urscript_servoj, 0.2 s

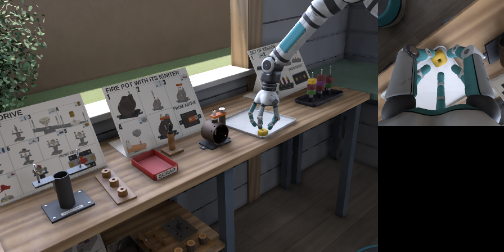R joints 0 47 94 19 38 -2, 646 56 55, 5 20 -98, 98 -21 1, 51, tips 0 -33 146, 32 -11 146, 19 27 147, -20 27 147, -32 -10 146. Torso joints 731. Base. Camera 47 1325 665, 57 -72 -40, -80 -59 -7
servoj([-0.0070, 0.8216, 1.6322, 0.3373, 0.6610, -0.0435])
rq_move(173)
set_thumb([0.000, -0.033, 0.146])
set_index([0.032, -0.011, 0.146])
set_middle([0.019, 0.027, 0.147])
set_ring([-0.020, 0.027, 0.147])
set_little([-0.032, -0.010, 0.146])
set_torso([0.731])
set_base([0.000, 0.000, 0.0000])

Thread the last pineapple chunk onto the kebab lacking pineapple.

servoj([-0.0083, 0.8368, 1.6284, 0.3417, 0.6499, -0.0480])
set_thumb([0.000, -0.034, 0.146])
set_index([0.031, -0.010, 0.147])
set_middle([0.020, 0.027, 0.147])
set_little([-0.031, -0.010, 0.147])
